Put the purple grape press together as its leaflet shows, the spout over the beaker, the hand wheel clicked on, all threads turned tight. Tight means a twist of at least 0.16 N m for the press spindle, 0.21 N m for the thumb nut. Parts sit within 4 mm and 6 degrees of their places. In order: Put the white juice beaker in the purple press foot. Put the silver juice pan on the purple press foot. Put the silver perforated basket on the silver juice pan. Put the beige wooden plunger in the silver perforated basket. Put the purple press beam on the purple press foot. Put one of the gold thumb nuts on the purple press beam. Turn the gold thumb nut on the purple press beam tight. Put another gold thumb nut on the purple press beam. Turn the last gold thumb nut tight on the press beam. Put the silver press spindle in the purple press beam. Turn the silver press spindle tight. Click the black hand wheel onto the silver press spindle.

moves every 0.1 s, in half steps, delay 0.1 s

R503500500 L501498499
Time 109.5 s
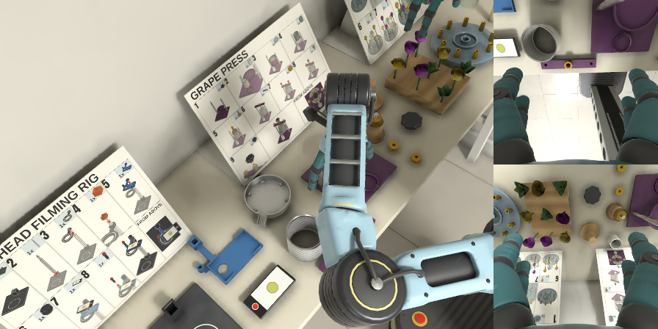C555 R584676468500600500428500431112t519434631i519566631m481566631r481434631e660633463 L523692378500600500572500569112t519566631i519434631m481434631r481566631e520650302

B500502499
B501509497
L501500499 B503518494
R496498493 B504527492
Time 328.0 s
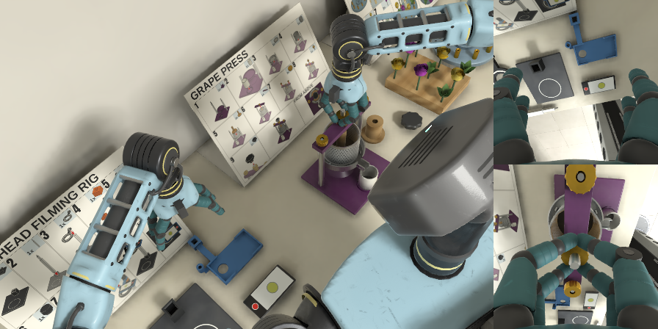C555 R530701420500600500576500435000t520495627i519507629m481508629r481490630e606643410 L445692354500600500586500552112t519566631i519434631m481434631r481566631e425650281

R500496500500564500500
R501496501500550500500
R501496501503542500500
R501496501503538500500
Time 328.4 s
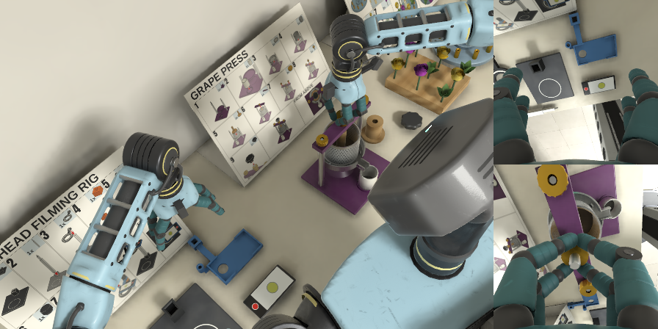C555 R530701419500600500549500413000t520495627i519507629m481508629r481490630e606642410 L445692354500600500586500552112t519566631i519434631m481434631r481566631e425650281

R501496501503538500500
R501496501500536500500
R501496501500536500500
R501496501500536500500
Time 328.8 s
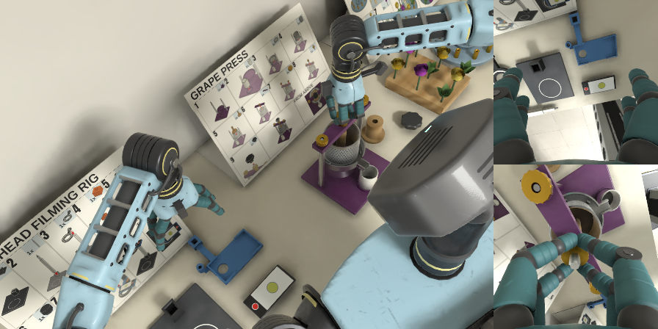C555 R530701419500600500530500405000t520495627i519507629m481508629r481491630e606642410 L445692354500600500586500552112t519566631i519434631m481434631r481566631e425650281

R501496501501538499500
R501496501501534499500
R501496501500526500500
R501494501501520501500
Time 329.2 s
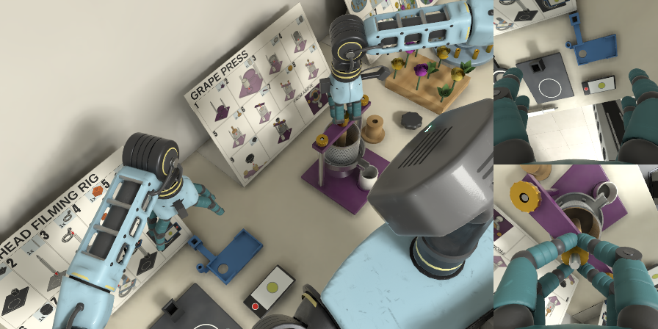C555 R530701419501600500510500401000t520495627i519507629m481508629r481491630e605641410 L445692354500600500586500552112t519566631i519434631m481434631r481566631e425650281

R503500500500496500500
hold
hold
hold
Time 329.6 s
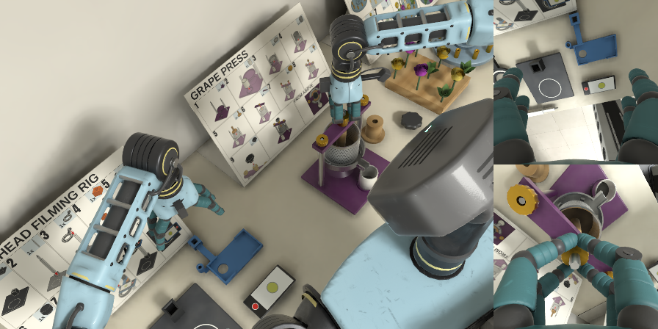C555 R530701419500600500508500400000t520495627i519507629m481508629r481491630e605641410 L445692354500600500586500552112t519566631i519434631m481434631r481566631e425650281

hold
R503498500500508500500
R503498500500516500500
R503498500500522500500
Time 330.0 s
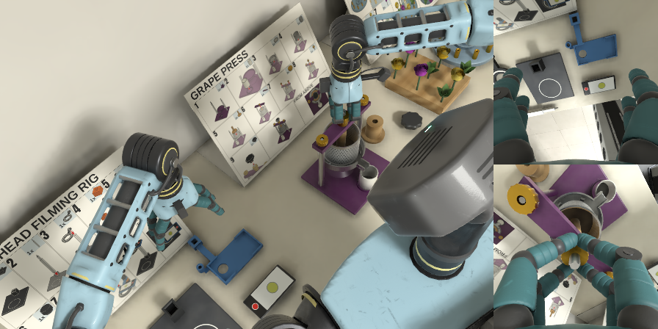C555 R530701419500600500507500400000t520495627i519507629m481508629r481491630e605641410 L445692354500600500586500552112t519566631i519434631m481434631r481566631e425650281

R503498500501524499500
R503498500501526499500
R503500500500494500500
hold
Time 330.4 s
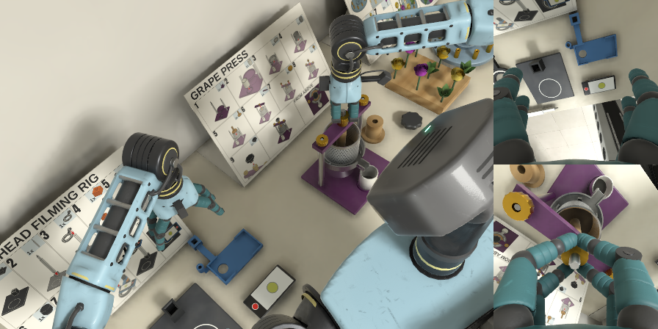C555 R529701419501600500495500400000t520495627i519507629m481508629r481491629e605641410 L445692354500600500586500552112t519566631i519434631m481434631r481566631e425650281

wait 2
R503498500
Rt499516490i500467475m500468475r500535474
R503498500500498500500t499499500i500487492m500488492r500515491
Rt498476505i500518502m500518502r500484501
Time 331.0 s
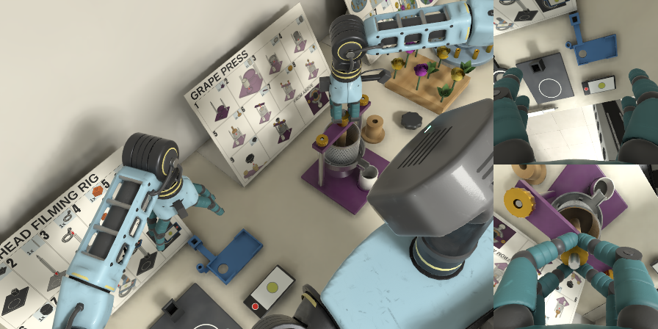C555 R529701419500600499502499400000t521495627i519507629m481507629r481491630e605642410 L445692354500600500586500552112t519566631i519434631m481434631r481566631e425650281

Rt499471505i500531502m500532502r500471501
R503500500500500500500t499466503i500535502m500535502r500468501
Rt499482500i500523500m500523500r500479500
R503488497t499493500i500508500m500508500r500492500
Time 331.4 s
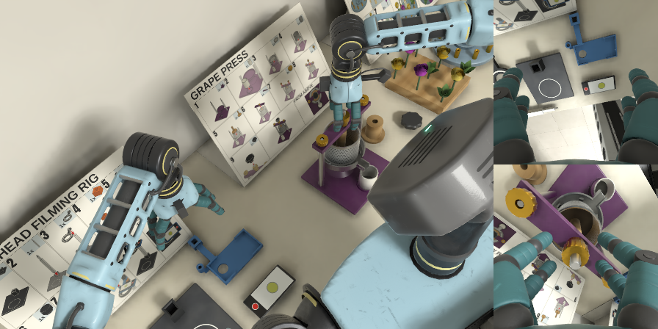C555 R530701420500600499502499400057t519463632i519536632m481536631r481464631e605642410 L445692354500600500586500552112t519566631i519434631m481434631r481566631e425650281

R501464499t499500500i500501500r500499500
R510438504500498500500i500499500m500499500r500501500
R526420513500494500500m500499500
R552432527500492500500
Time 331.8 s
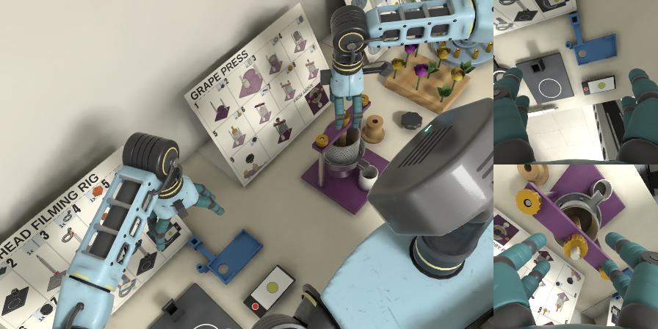C555 R530695420500600499503499400063t518460631i519540631m481540631r481460631e606640409 L445692354500600500586500552112t519566631i519434631m481434631r481566631e425650281

R579474541500488500500
R595520554500488500500
R602554558500488500500e576540486
R601572556501488499500
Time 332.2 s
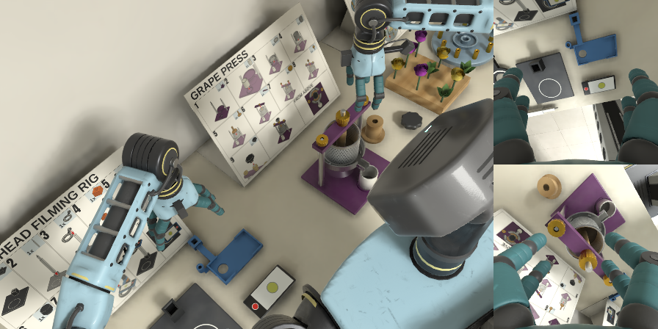C555 R543691427500600499509499400063t518460631i519540631m481540631r481460631e615642408 L445692354500600500586500552112t519566631i519434631m481434631r481566631e425650281

R599580555501488499500
R596584552501488499500
R595588551501488499500
R595590551501488499500
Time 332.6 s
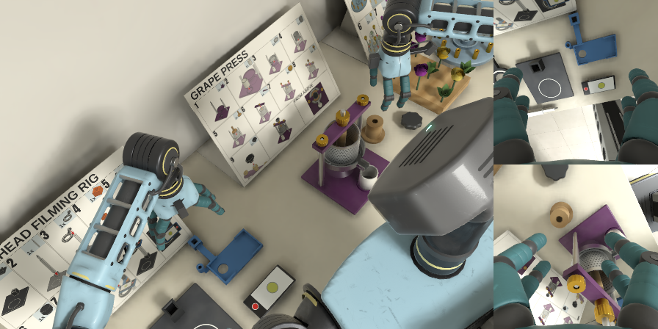C555 R559704437500600499516499401063t518461631i519540631m481540631r481460631e627650404 L445692354500600500586500552112t519566631i519434631m481434631r481566631e425650281

R592592551501486499500
R589592548501486499500
R583592545503488500500
R570586536503490500500
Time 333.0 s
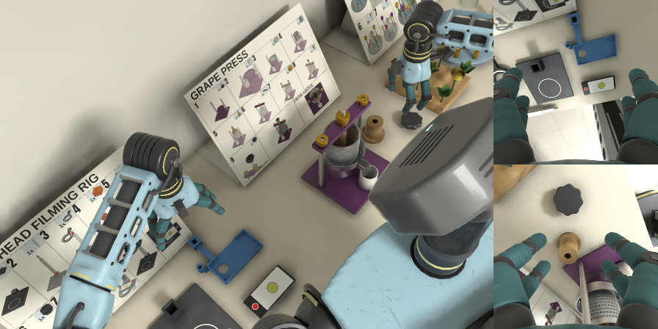C555 R574720446500600499524499403063t518461631i519540631m481540631r481460631e635657401 L446692354500600500586500552112t519566631i519434631m481434631r481566631e425650281

R550572525503492500500
R530552515
R514530505
hold
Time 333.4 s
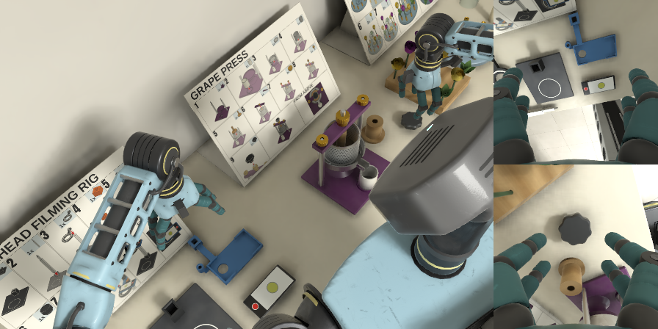C555 R582731450500600499528500404063t518461631i519540631m481540631r481460631e637661399 L446692354500600500586500552112t519566631i519434631m481434631r481566631e425650281

hold
hold
R500518500
R500540500
R501562499e483502512
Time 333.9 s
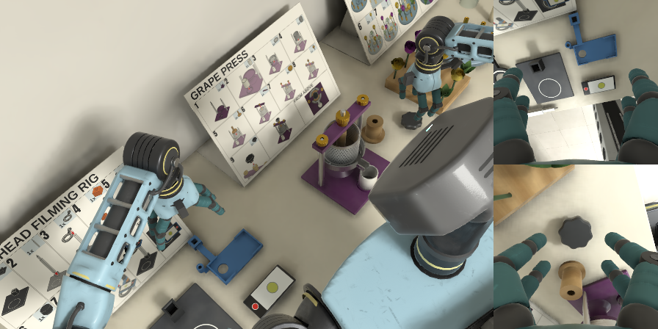C555 R582733450500600500528500404063t518461631i519540631m481540631r481460631e637661399 L446692354500600500586500552112t519566631i519434631m481434631r481566631e425650281

R500574497501500499500
R500568497
R500554497
R501532499
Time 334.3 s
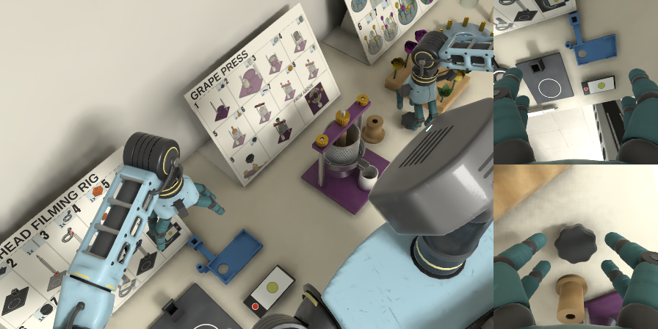C555 R582744450500600500528500404063t518461631i519540631m481540631r481460631e635662401 L446692354500600500586500552112t519566631i519434631m481434631r481566631e425650281

hold
hold
hold
R500498497
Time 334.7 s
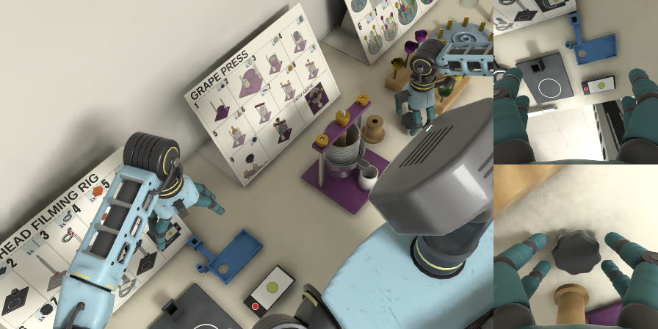C555 R582748450500600500528500404063t518461631i519540631m481540631r481460631e634663402 L446692354500600500586500552112t519566631i519434631m481434631r481566631e425650281

hold
Rt500505500i500495500m500495500r500505500
hold
Rt500505500i500495500m500495500r500505500
Rt500505500i500495500m500495500r500505500
Rt500505500i500495500m500495500r500505500
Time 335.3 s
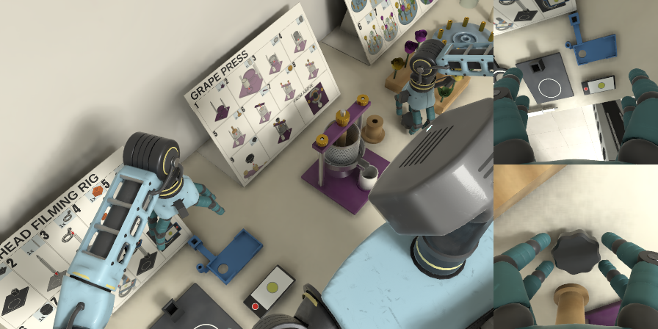C555 R582748450500600500528500404054t518465631i519535631m481535631r481465631e634663402 L446692354500600500586500552112t519566631i519434631m481434631r481566631e425650281

Rt500505500i500495500m500495500r500505500
Rt500505500i500495500m500495500r500505500
Rt500506500i500495500m500495500r500505500
Rt500501500i500495500m500499500r500501500
